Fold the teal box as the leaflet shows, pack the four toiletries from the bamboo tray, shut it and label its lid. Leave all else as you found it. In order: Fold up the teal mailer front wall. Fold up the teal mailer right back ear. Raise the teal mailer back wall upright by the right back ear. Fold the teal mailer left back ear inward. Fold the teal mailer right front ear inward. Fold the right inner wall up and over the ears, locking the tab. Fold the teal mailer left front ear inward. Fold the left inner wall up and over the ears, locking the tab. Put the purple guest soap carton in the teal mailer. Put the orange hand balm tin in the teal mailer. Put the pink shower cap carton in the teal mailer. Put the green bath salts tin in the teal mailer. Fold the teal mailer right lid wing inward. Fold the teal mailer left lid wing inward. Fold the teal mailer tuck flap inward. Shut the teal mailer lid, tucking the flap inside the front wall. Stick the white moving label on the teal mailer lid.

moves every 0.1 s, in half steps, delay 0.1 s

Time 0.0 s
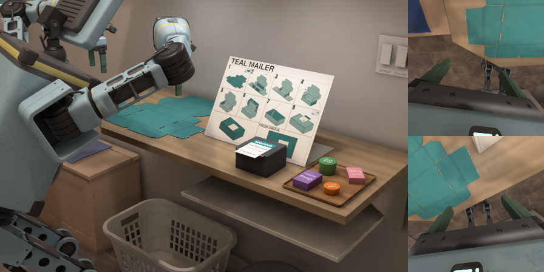C522 R466637688500600500553500416110e476594612 L391637760500600500553500415110e315584769

hold
E490500
E464499
E431499
E404498
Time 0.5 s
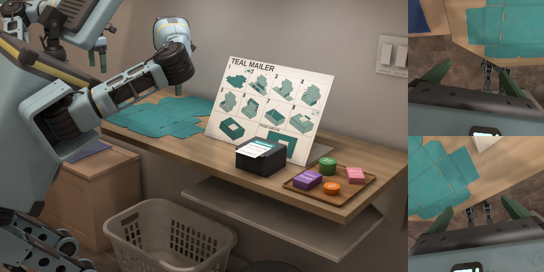C522 R466637688500600500554500416110e476594612 L391637760500600500553500415110e315584769

E392498
E400498
E427498
hold
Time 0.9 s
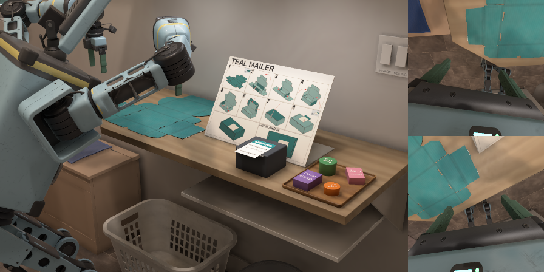C522 R466637688500600500554500416110e476594612 L391637760500600500553500415110e315584769

hold
hold
hold
hold
hold
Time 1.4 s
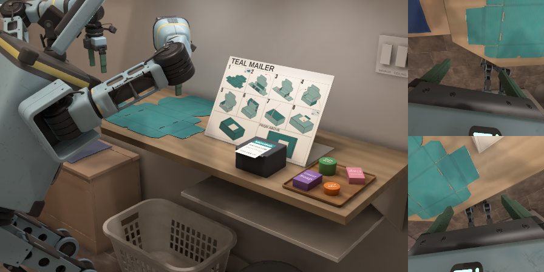C522 R466637688500600500554500416110e476594612 L391637760500600500553500415110e315584769

hold
R500494500e504508502 L500494500e498490496
R500480500e510520507 L500480500e497468488
R500464500e509518511 L500464498e495446482
R500452498500500498500e505506512 L500454498e495438482
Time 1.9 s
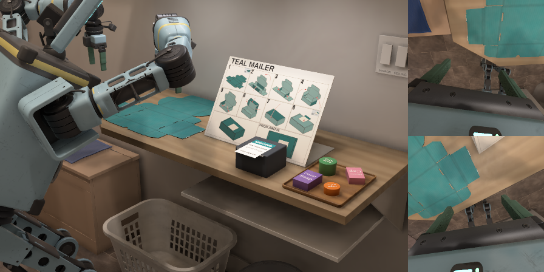C522 R466634688500600500554500416110e477596613 L391633760500600500553500415110e315581768

R500450498e501494512 L500450500500500498500e495440484
R500454500e497488510 L500454502e497442486
R500462502e497486510 L500462502e501444488
R500476502e498490506 L500474500500500502500e504448492
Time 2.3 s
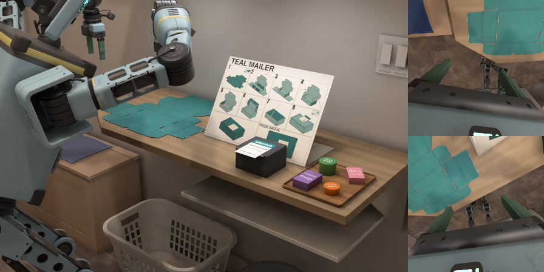C522 R466623688501600501554500416110e478595616 L391622760501600501553500415110e314568764

R502494500500500502500e500504506 Le506468496
Re502512502 L502502500
R500504500
L498496500500500500500
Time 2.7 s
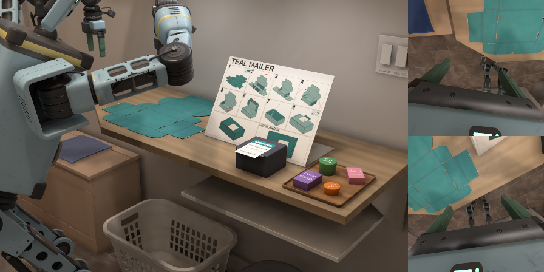C522 R467622688500600500554500416110e477595617 L391621760500600500553500415110e315561763

hold
L500500500
hold
R496500504502502502500
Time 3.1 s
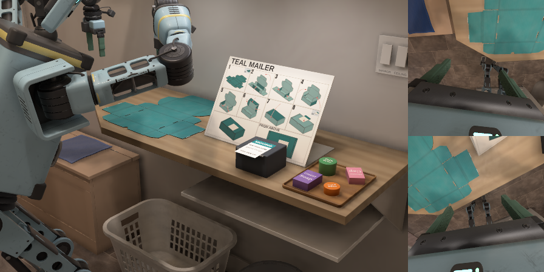C522 R466621688500600501554500416110e477595617 L391621760500600500553500415110e314561763

R492500506504504504500
R486500507506506508500e500496498
R481500511507508510500e502494492
R477502513509508513500e502498492 Le500500500
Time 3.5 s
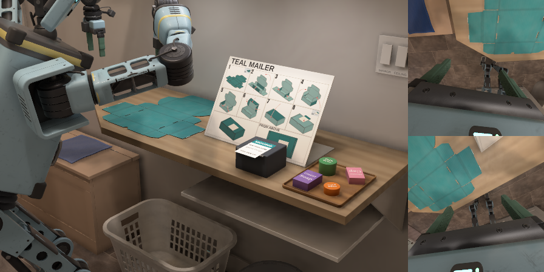C522 R464621690496600504550506414110e478595617 L391620760500600501553500415110e314560763

R473502514511510517500e505508490
R467490520515514519500e503496488
R463498520513518523500e505500486
R459490522514520527500e503496488
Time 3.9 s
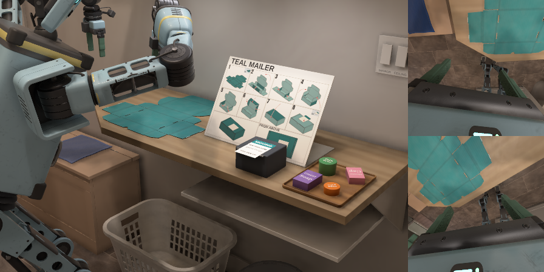C522 R457621694484598514541519411110e478595615 L391620760500600500553500415110e315561763

R455488521514522533500e505504488
R451478523514524537500e505504484
R449480523512526541500e505504486
R448466525511528543500e505500478
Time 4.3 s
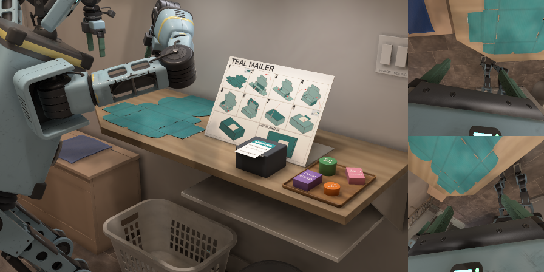C522 R447618699463589528517536408110e479595612 L391621760500600500553500415110e315561763

R448460525509530549500e505504478
R451454523507534555500e505502476
R457444523505536558500e506502474
R461440522500536562500e505506476
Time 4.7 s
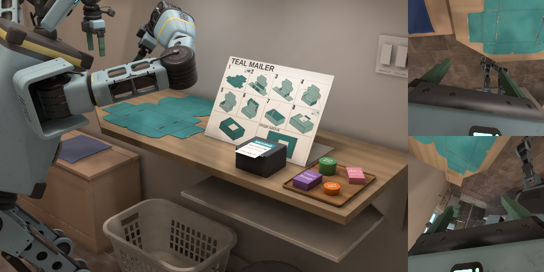C522 R436608704442568545479541411110e480595607 L391620760500600500553500415110e314560763

R469432522496536566500e505504476
R479426523494536570500e503502476 Le500496500
R493426522492538574500e503502476
R505424520489538577500e504502472
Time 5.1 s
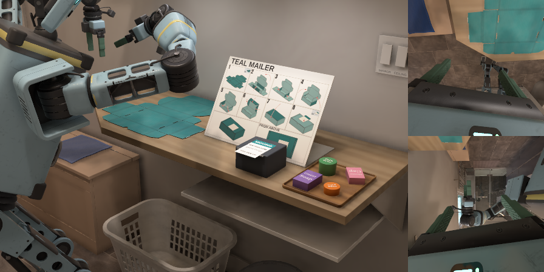C522 R430593709430536562439515422110e481596602 L391620760500600501553500415110e315561763

R521432519485538583500e504506474
R533430518485536585500e504508472
R547436517483536587500e504508472 L500498500
R561450516481536591500e502504474
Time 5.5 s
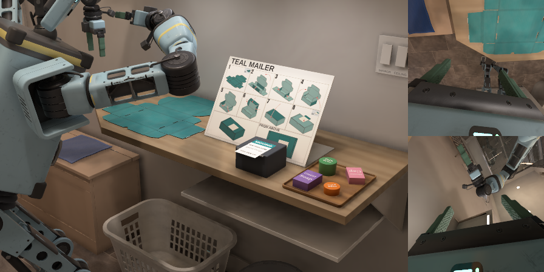C522 R435577713439501579427462444110e482596596 L391621760500600500553500415110e315560763

R574458510481534591500
R586472505480534593500
R594494502480534595500
R596506496480534595500
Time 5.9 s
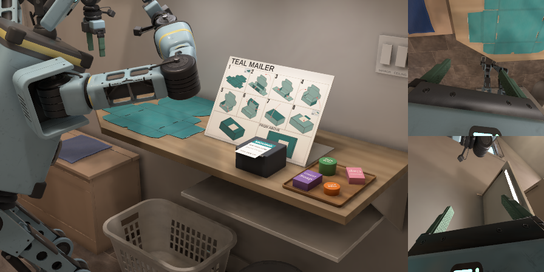C522 R452570715470481593462412470110e482597590 L391621760500600500553500415110e315560763

R597524490480536595500
R595540482482536595500
R592556473482536593500e498504474
R584568465483538591500e498502470
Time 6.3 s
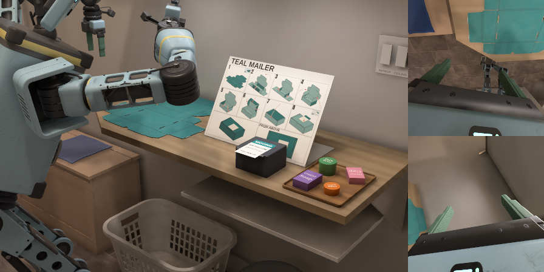C522 R474576712509488599527405486110e482598584 L391621760500600500553500415110e315560763

R573578456485540587500e496500474
R561588448485542583500e496502474
R552588441483542577500e496502474
R540602436481542575500e495504478
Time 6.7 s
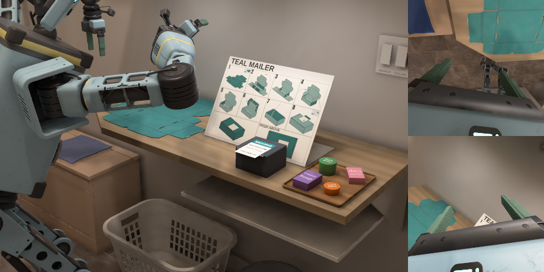C522 R489594701538516591576439479110e481599577 L391620760500600500553500415110e314560763

R526590431484544567500e495500478
R514588429482544561500e497504478
R504586426483542557500e495502480
R496574426483540551500
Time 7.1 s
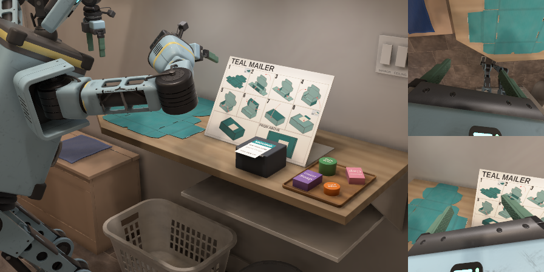C522 R494615686549549572587477456110e480600571 L391621760500600500553500415110e315561763

R490568425481538545500
R486566427480536539500
R484552431482532533500
R482546437484530529500
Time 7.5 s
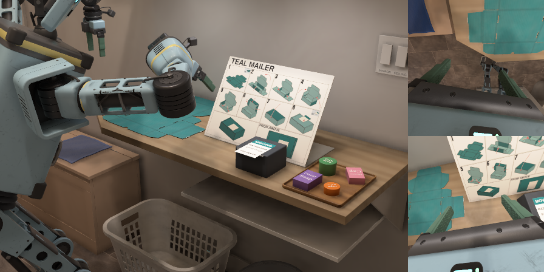C522 R492630669546573549575497434110e479601567 L391621760500600500553500415110e315560763

R479538443484528525500
R481530449485524521500
R483524457487520517500
R484520463489516513500
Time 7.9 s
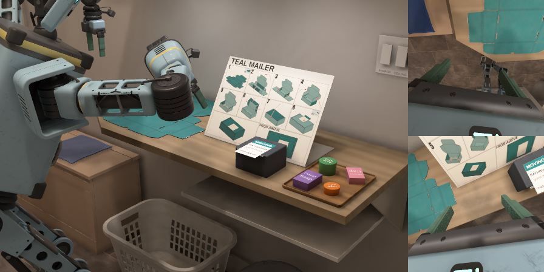C522 R488638657540586532560501420110e478602564 L391620760500600500553500415110e314560763

R488514469489512511500
R491510479492508508500
R497506488496506504500
R498502496
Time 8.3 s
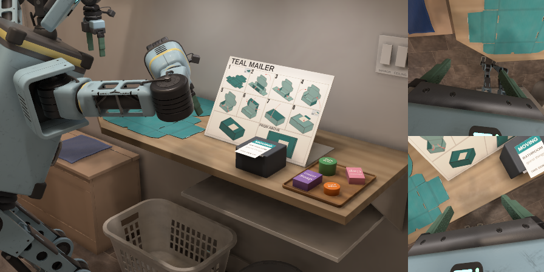C522 R485641651536590523553500415110e477602563 L391620760500600500553500415110e314560763

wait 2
R500500500
L500500502
L496500506500498500500
L487500513502496498500
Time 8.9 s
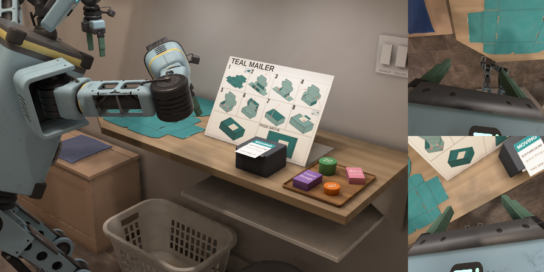C522 R485641651536591522553500415110e477602563 L391620760500600500553500415110e314560763

L479500523502494496500
L472500530502492496500
L466502534502490496500e462524502
L464506538504490496500e456528501
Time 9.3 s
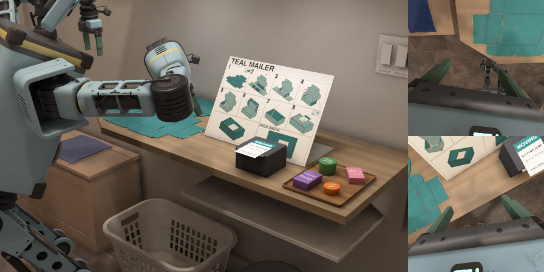C522 R485641651536591522553500415110e477602563 L387621765502600502557500418110e309564764

L460510538504490496500e454540505
L458516538502490496500e453550507
L460522536500490494500e455560509
L466528530500490494500
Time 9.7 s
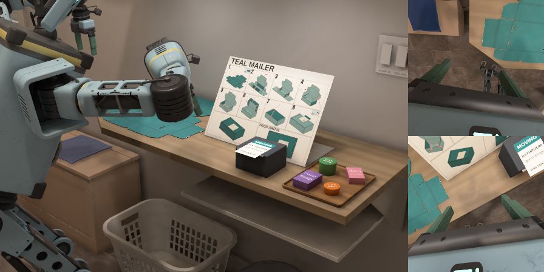C522 R485641651536591522553500415110e477602563 L378623773505600504563500422110e299573765

L472534524500494496500
L481538521500496496500
L493538516500498496500e487576515
L504538508500502496500e501578518
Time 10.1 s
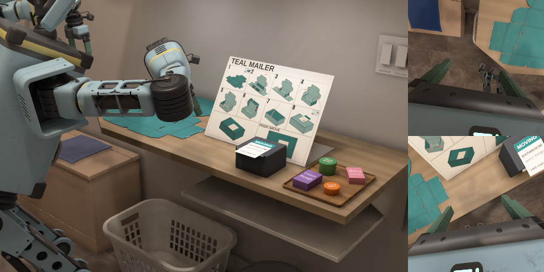C522 R485641651536591522553500415110e477602563 L372630779510599504567497426110e291589768

L514538501500504496500e513580521
L522534497502506496500e521572519
L530530494504508496500e529564520
L535526488504510496500e537558518
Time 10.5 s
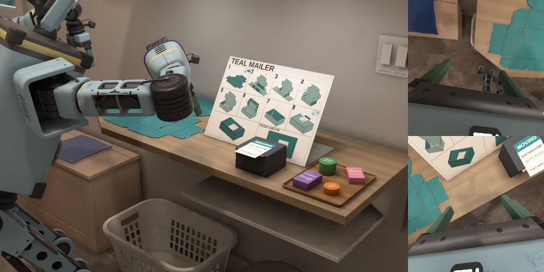C522 R485641651536590522553500415110e477602563 L375638780513599504565495424110e294606772

L539516488506510496500e539544516
L539512486506510498500e543538517
L537506486506510498500e541530514
Re500496498 L533506488506508498500e539524510
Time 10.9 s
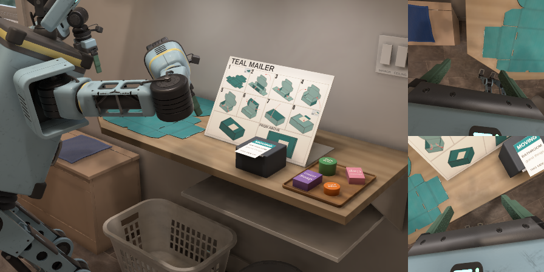C522 R485641651536590522553500415110e477602563 L383643777516598507558497419110e303617776

L529502490506506498500e532516508
L521500491504506498500
L514500495502504498500
L508500496502502498500
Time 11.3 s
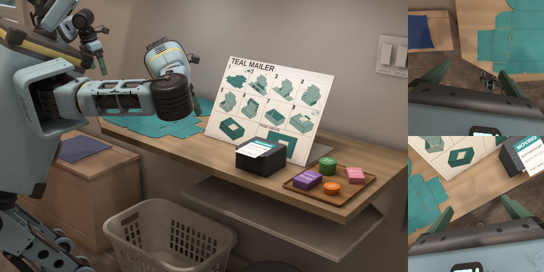C522 R485641651536591522553500415110e477601563 L389643775517598510554500416110e310621778

hold
hold
hold
B497499508
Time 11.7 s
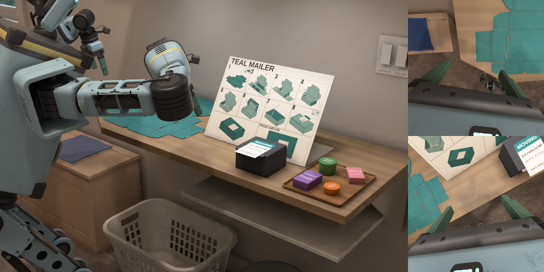C522 R485641651536591522553500415110e477601563 L390643774518598511553500415110e311621778

B492497523
B487494540
B483492553
B481491559
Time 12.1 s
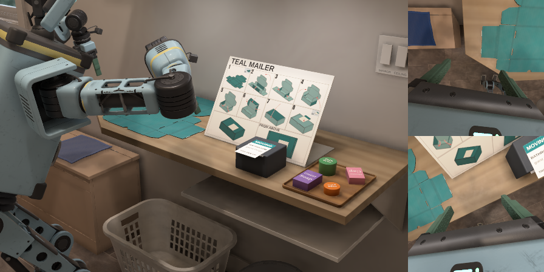C522 R482641657534591525558500419110e480601568 L379644774517598512559500419110e300621772

B482491557
B485492548
B489495532
B495498514
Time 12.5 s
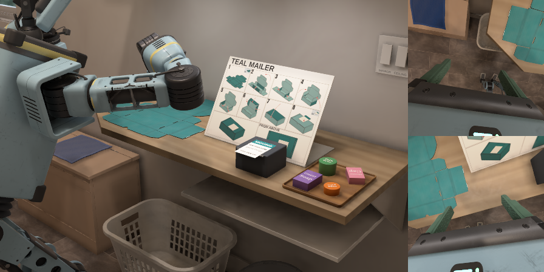C522 R472641671530591530571500430110e485601583 L351643769515598515571500430110e273621754

hold
hold
hold
hold
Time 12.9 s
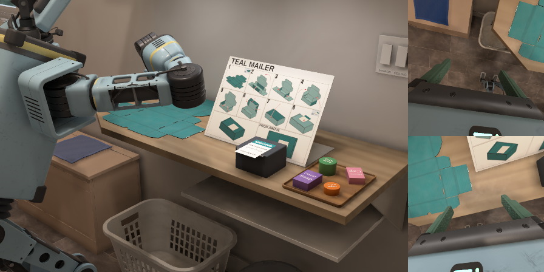C522 R471641673529591531573500431110e486601586 L347643768515598515573500432110e269621751

hold
hold
hold
E507502
E530505
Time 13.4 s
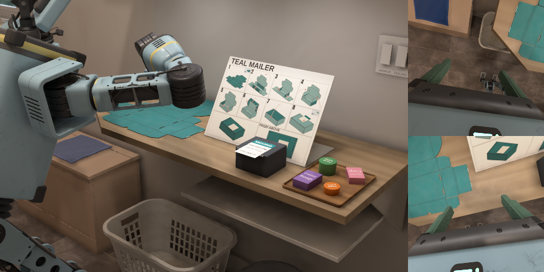C522 R471641673529591531573500431110e486601585 L347643768515598515573500432110e269621751

E561510
E587514
E595515
E582513
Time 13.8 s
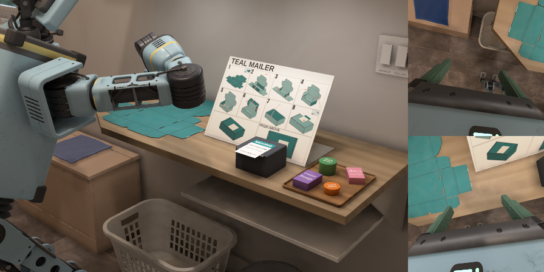C522 R470641673529591531573500431110e486601585 L347643768515598515573500432110e269621751

E552508
hold
hold
hold
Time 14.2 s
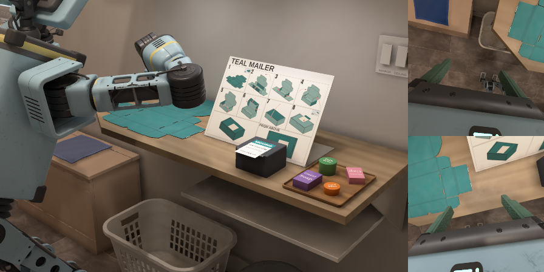C522 R470641673529591531573500431110e486601585 L347643768515598515573500432110e269621751

hold
hold
hold
R462518500500500503477 L541508492499500501500e547520522
R421536500498498507460 L584516485496500504496e589524540
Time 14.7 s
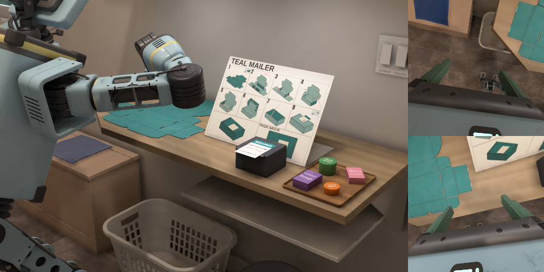C522 R469641673529591531573500431109e486601585 L348643767514598515573500432110e269621751

R409544502497498508462 L600518484496500504500e600508540
R409542502497498508460 L598518482496500504500e594492533
R414540501500498508469 L596518479496500504500e590484526
R419540504500498508464 L595516482497500503496e587478520
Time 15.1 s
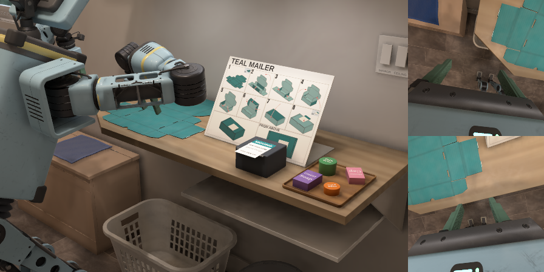C522 R449650673523593530574503432051e486603596 L370648763511599512573500432106e290624759

R430548510497498508500 L595518482496500501500e587476514
R440556518498498507470 L597518481494500503500e595482508
R449564528498498507500 L595516482496500504500e596492501
R456566532498498507500 L595518482496500504496
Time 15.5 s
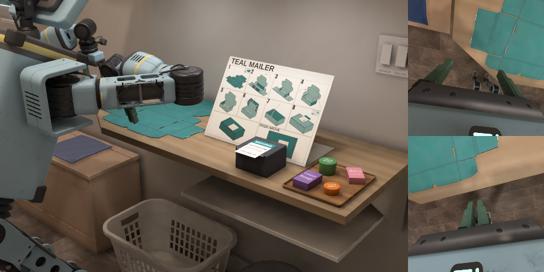C522 R435662676518594529574506433001e485609609 L391651759508599509573500432102e310619762

R474544522500498506500 L595520482
L597518484497502503500
L594518481496502504500
L588520481496500501497
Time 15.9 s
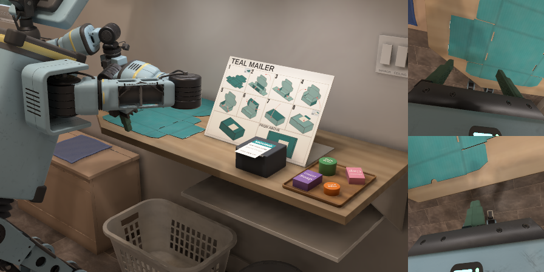C522 R430669680515595528575508434000e483615617 L412656756504600505573501432098e333620759

L574530483496500501500
L557542482497500503500
L545558480497500503500
L536568477496500501497
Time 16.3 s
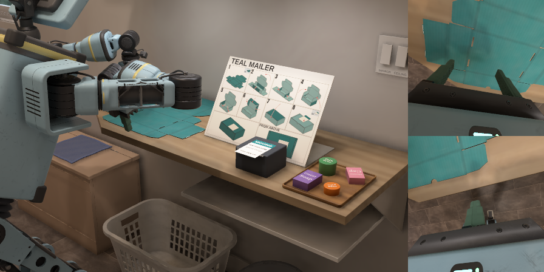C522 R430669680515595529575508434000e483615616 L428663751502600502573500432095e350621752

L526570478497500503500e525526480
L520560481499500501500e519520482
L512534489
L503510497
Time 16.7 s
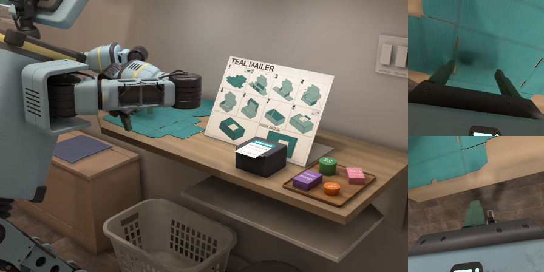C522 R430669680515595529575508434000e483615616 L433677747500600500573500432092e356627747

hold
L500500500
hold
L500504500
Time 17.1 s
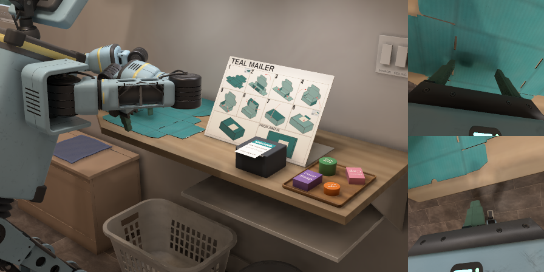C522 R430669680515595529575508434000e483615616 L433678747500600500573500432092e356628747

L499510499
L499512499
L499512499
L499510499
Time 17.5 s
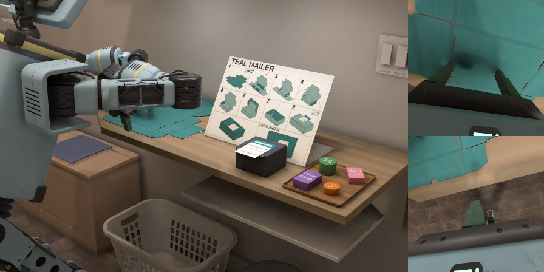C522 R430669680515595529575508434000e483615616 L433680747500600500573500432092e356629747

L499510499
L499510499
L499512499
L499512499
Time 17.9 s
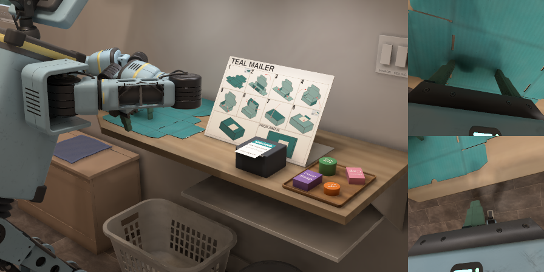C522 R430669680515595529575508434000e483615616 L433682746500600501573500432092e356630747

L500500500
hold
hold
hold
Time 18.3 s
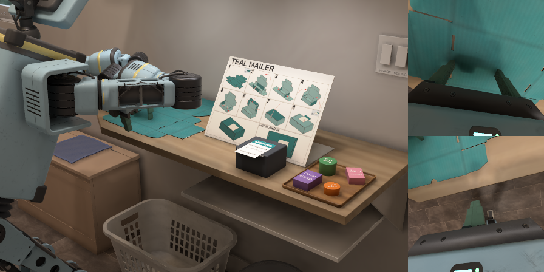C522 R430669680515595529575508434000e483615616 L433682746500600501573500432092e356630747

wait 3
L501506499499500501500
L501512499
L501518499
L500524494
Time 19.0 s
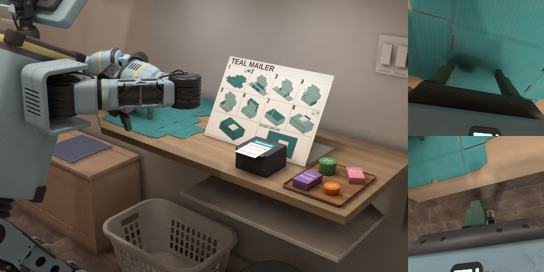C522 R430669679515595529575508434000e483615616 L433682746499600500573501432092e356630746

L497530479
L492534459
L486538444
L484540441
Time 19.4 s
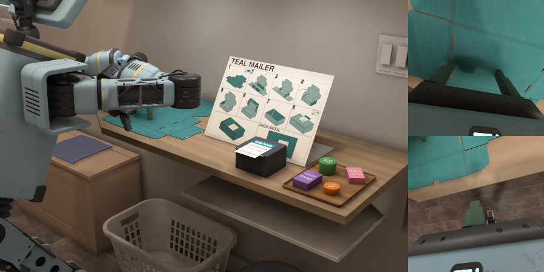C522 R430669680515595529575508434000e483615616 L433682744500600502573501432092e356631746

L482542440
L482544437
L482544437
L482546440
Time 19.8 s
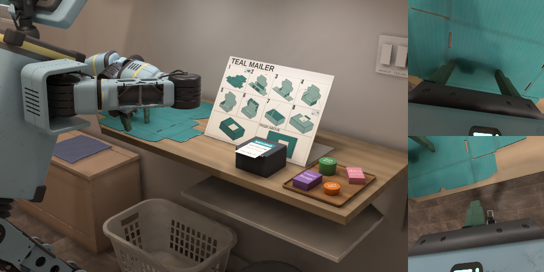C522 R430669680515595529575508434000e483615616 L431682735501600503573501432092e354633746

R501500501 L503500503500500500500
L503500503
hold
hold
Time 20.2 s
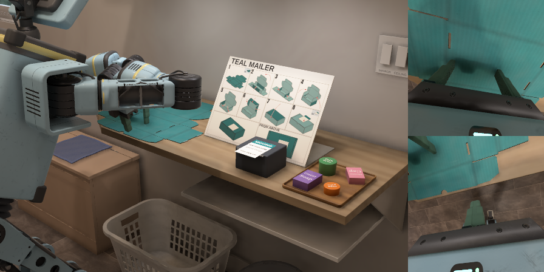C522 R430670680515595529575508434000e483615616 L431682734501600502573501432092e355633746

hold
L500504500500498500500
L500508500497496500500
L500514500496496501500
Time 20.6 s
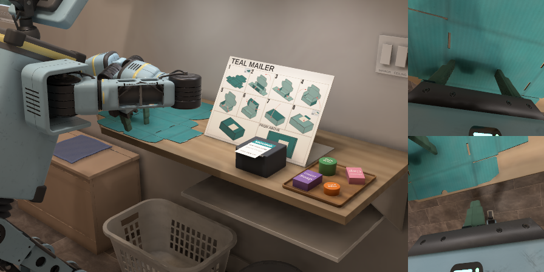C522 R430669680515595529575508434000e483615616 L431682734501600502573501432092e355633746

L500520500496496501500
L499524496497498500500
L496524487497500500500
L495526477
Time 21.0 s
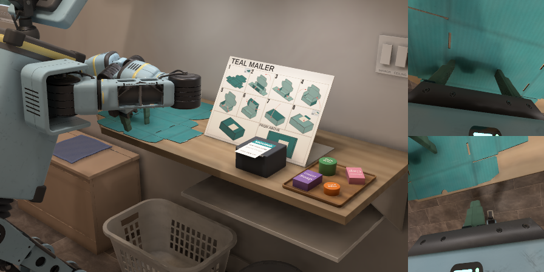C522 R430669679515595529575508434000e483615616 L431682734500600501574501433092e355633746

L493526469497502500500
L493526463497504500500
L493526466
L493526469496502501500
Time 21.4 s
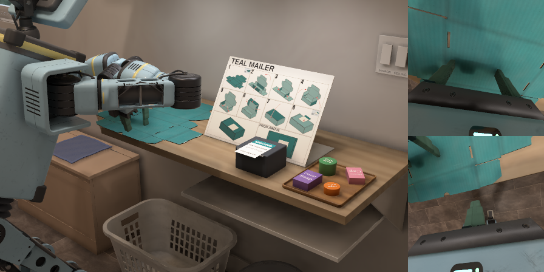C522 R430669680515595529575508434000e483615616 L430682730500600502574501432092e355634746

hold
hold
hold
hold
